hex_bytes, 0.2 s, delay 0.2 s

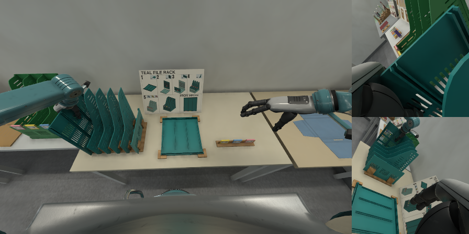R 298 342 240, -15 98 10, -88 -18 45, 96, tips 15 -12 123, 21 106 124, 4 106 125. L -490 463 350, -1 100 1, 100 1 3, 0, tips 15 -40 125, 21 -53 125, 4 -53 126. Base. Camera 681, 0 80 60, 100 0 0

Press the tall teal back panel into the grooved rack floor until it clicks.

8008008008008008000008008008008008008008008008008077FB699800800800FFF800800800800800800800800800800800800
